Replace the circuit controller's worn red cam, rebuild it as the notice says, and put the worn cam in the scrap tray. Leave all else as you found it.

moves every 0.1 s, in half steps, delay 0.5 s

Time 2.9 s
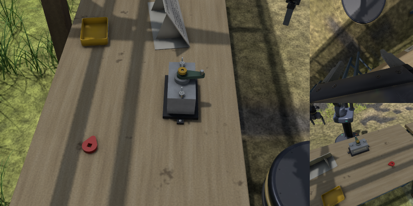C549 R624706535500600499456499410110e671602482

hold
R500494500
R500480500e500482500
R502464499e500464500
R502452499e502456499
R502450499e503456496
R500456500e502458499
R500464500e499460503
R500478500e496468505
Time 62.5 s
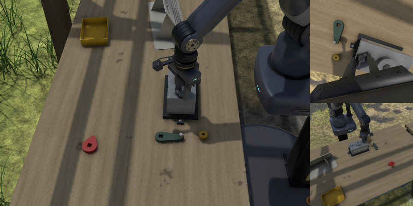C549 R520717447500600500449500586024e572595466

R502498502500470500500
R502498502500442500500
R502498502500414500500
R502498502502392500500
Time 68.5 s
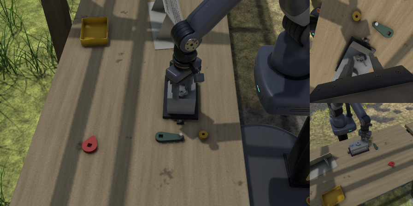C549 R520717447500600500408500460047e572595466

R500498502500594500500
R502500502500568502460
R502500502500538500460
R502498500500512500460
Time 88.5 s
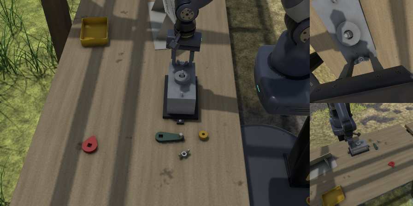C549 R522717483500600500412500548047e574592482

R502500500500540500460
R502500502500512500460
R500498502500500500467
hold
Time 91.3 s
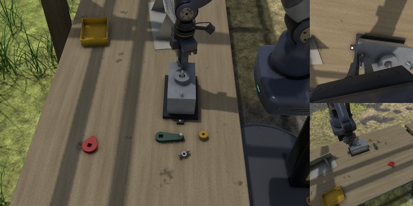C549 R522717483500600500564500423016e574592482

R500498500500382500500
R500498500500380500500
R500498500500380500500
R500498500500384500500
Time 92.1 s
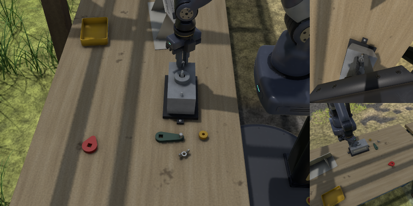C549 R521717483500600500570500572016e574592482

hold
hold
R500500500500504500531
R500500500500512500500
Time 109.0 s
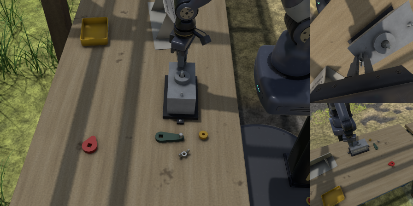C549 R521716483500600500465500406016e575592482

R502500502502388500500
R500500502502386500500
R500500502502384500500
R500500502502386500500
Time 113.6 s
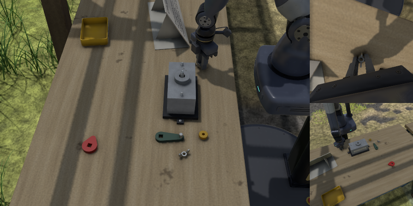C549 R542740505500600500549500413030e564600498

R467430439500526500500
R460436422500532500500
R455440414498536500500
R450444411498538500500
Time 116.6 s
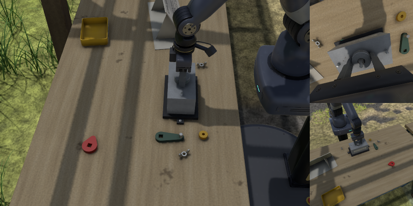C549 R521718465500600500493500400052e573593474

R502428502
R502412500
R502410502
R500412502
R500416502
R496422500
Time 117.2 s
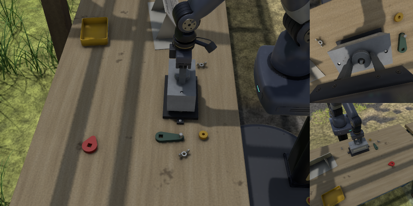C549 R521710465500600500493500400052e580590475

R486430499
R468458497
R443496494
R427528492
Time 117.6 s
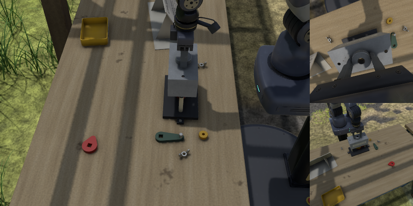C549 R521692465500600500493500400052e591586477

R423546492
R425556492
R429560491
R437560493
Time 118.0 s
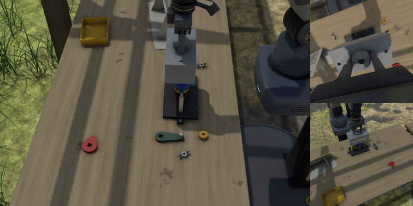C549 R513681464500600500493500400052e589586477

R441564494
R451566495
R461566496
R474566497
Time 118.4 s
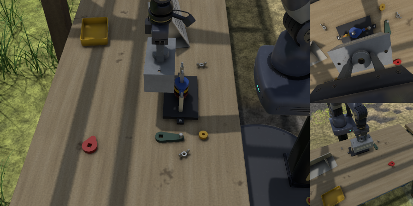C549 R498692462501600500493500400052e570595474

R484564498
R494552501
R500530502
R504510502
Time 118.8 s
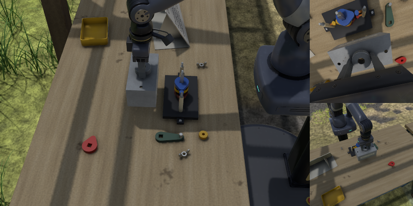C549 R486707460500600500493500400052e556605472

hold
hold
R502494502
hold
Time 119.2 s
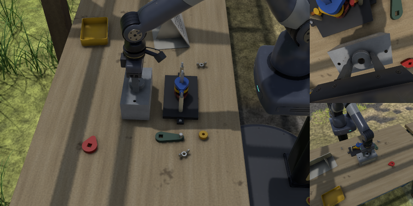C549 R483721460500600500493500400052e550612471

hold
hold
R502500500500500500516
R502502500
R502504500
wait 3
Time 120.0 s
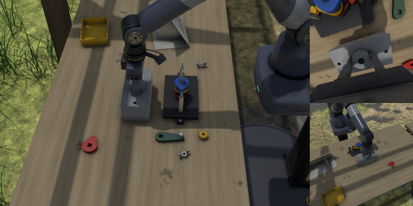C549 R483721460500600500493500400052e550612471

R502494502
R502478502
R504462502
R512454503500494500500
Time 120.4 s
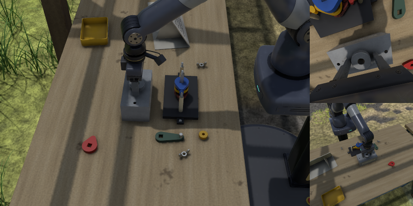C549 R483722460500600500493500400068e549612471

R529452505500482500494
R555456508500464500500
R582464511500448500500
R598472514500438500500
R604476513502434500500
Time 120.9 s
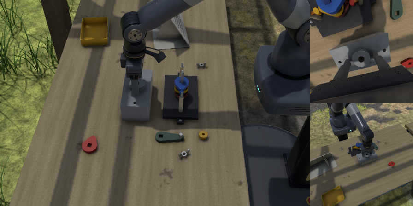C549 R483717460500600500494500400068e553608472

R606478513502432500500
R592484512500440498500
R566490511500456498500
R539494506500474498500
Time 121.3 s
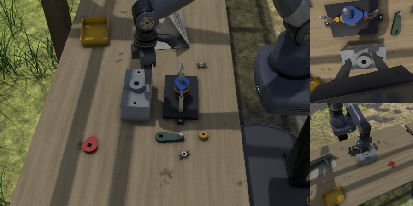C549 R496708462500600500525500403062e566597474

R516496502500488500500
hold
hold
hold
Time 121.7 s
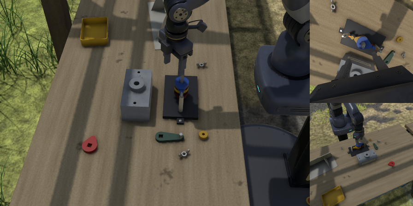C549 R517704464500600500566500425062e581589476

hold
R502500502500486500500
R502504502502466500500
R500508502502440500500
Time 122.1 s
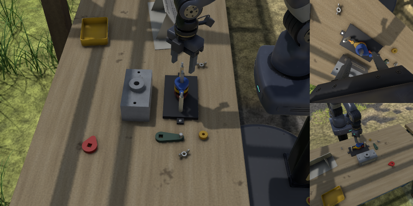C549 R521703465499600500572500431062e583588476

R500510502500422498500
R502512502500426500500
R502516502500440500500
R502526500500466500500
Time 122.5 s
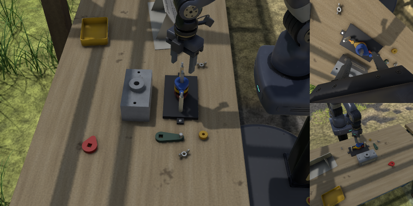C549 R521704465500600500577500437062e583589476

R500542500500488500500
R500556502500498500500
R502564502
R502566502
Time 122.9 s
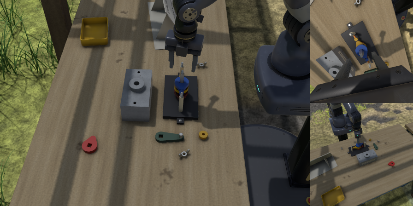C549 R521707465500600500599500488062e581589476

R500558500
R500542502
R502522502
R502508502
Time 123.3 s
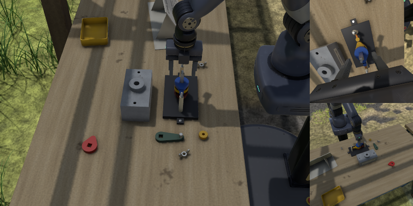C549 R521717465500600500600500494062e572594474

R502502500
hold
hold
R502498502500500500460
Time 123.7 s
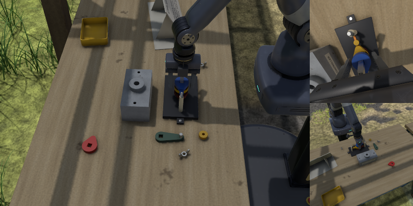C549 R520728465500600500600500494062e565598473

R502498502500500500460
R500498502500500500460
R500500502500500500460
R502496502500500500490
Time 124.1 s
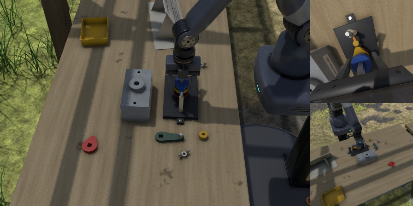C549 R521729465500600500600500494062e565598473

R502482502500500500490
R502462500500500500490
R502442500
R502424502
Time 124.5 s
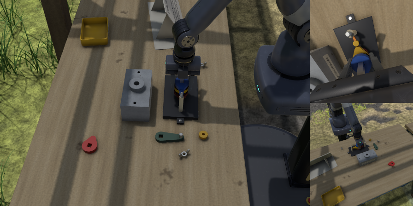C549 R520729465500600500600500494047e565598473

R502418502
R500422500
R493432493
R484446480
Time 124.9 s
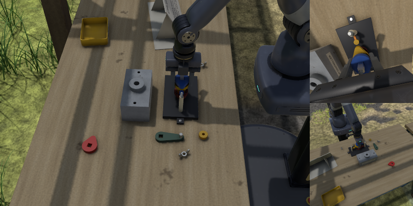C549 R521721465500600500600500494047e570595474

R463474458
R443500438
R434522425
R429534419
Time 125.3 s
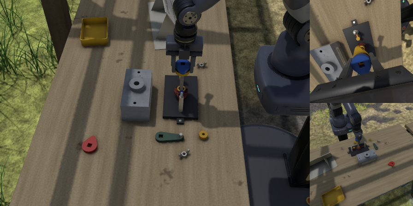C549 R520705464500600500600500494047e582589476

R429540419
R429542419
R431544421
R434548425
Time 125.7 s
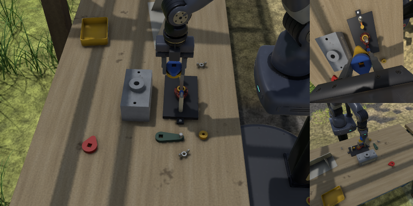C549 R507704449501600501600499494047e573594470

R440556432
R452562445
R466568459
R475572472
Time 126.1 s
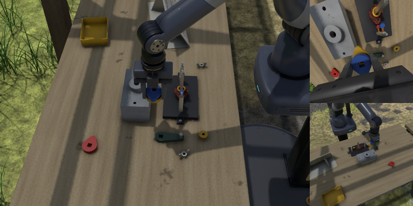C549 R493713433501600501600499494047e558606459

R484570486
R493564495
R500542500
R502522502
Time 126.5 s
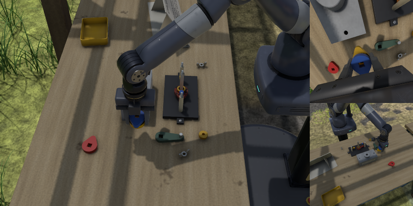C549 R482726421501600501600499494047e547622450

R502506502
hold
hold
R502502502500500500515
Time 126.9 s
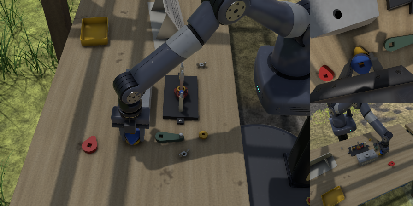C549 R480741418500600500600500494047e542632448

R502498502
R502482502
R504460504
R504444504
R507436507
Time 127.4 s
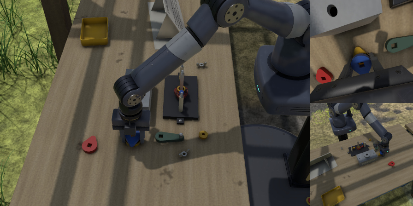C549 R480741418500600500600500494050e542632447

R523438528506494499500
R543442550512488501482
R561448566516484500500
R568452575518484500500
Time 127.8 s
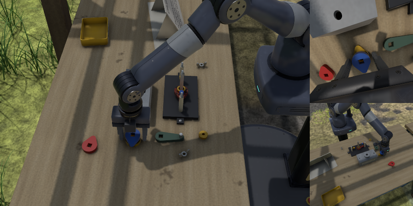C549 R480734418500600500600500494062e544628448

R573454583520482500500
R578456586520480502500
R580458588520480502500
R578456590523480504500
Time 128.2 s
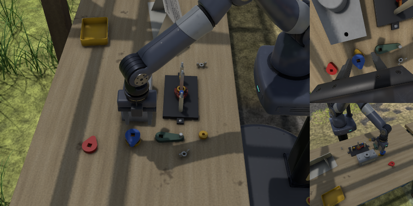C549 R490720429499600509600500503045e552615453

R574458587523480504500
R571460581521482504500
R555470561514486503500
R534480541510490501500
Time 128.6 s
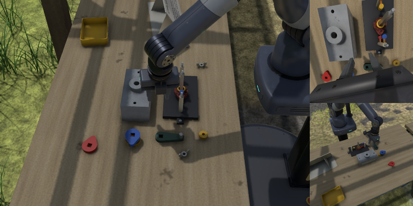C549 R505712445496598522599501516044e566600460

R516490520
hold
hold
hold
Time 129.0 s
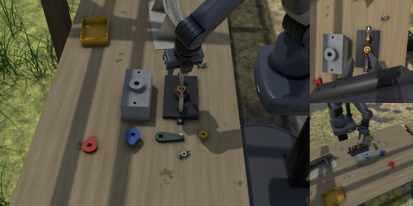C549 R520704463489593534595500530044e581590467

R500516504
R500534504
R502550502
R502562502
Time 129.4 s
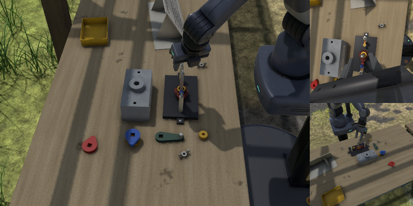C549 R521703464489593536595500531044e583589468

R500566502
R500564502
R500562500
R502556500
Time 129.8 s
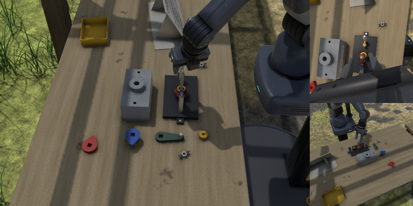C549 R521710464489593536595499531044e579592466

R502538500
R502520502
R500508502
hold
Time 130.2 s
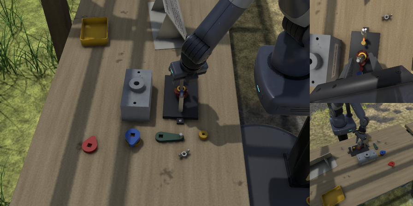C549 R521726465489593536595499531044e568598461

hold
hold
R502498502500500500460
R502498502500500500460
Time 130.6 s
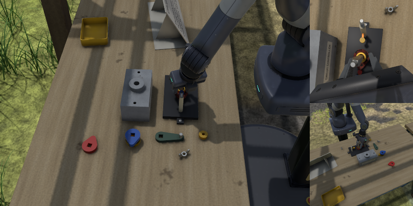C549 R521730464489593536595500531044e564601460

R502498502500500500460
R500500500500500500467
hold
hold
R502490502
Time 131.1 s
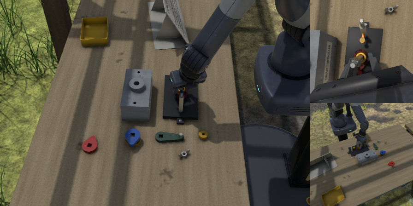C549 R521730465489593536595500531029e564601460

R502474502
R502452502
R500432502
R500422502
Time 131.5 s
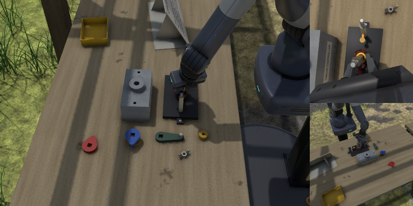C549 R521730464489593536595499531028e564601460

R502420502
R502426500
R504440498
R508460479
